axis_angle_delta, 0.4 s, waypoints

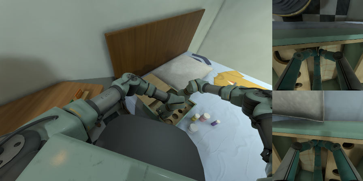R 607 -199 559, 13 17 -98, -90 -39 -18, 0, tips 0 -10 146, 5 5 145, -6 4 146. L 448 -82 558, 12 17 -98, 9 98 18, 1, tips 0 10 146, 6 -5 144, -4 -5 145. Base. Camera 101 19 1212, 62 17 -77, 26 -96 0

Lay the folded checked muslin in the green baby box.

right position: -0.1 -0.2 0.0; rotation: -0.91 0.41 0.03 0.3; gripper: 0.0; thumb: 0.0 -0.4 -0.1; index: 0.5 0.1 -0.1; middle: -0.4 0.1 -0.1
left position: 0.0 -0.1 0.0; rotation: -0.99 -0.13 -0.02 0.3; gripper: 0.0; thumb: 0.0 0.4 -0.1; index: 0.5 -0.1 0.0; middle: -0.6 -0.1 -0.2
base: 0.0 0.0 0.0
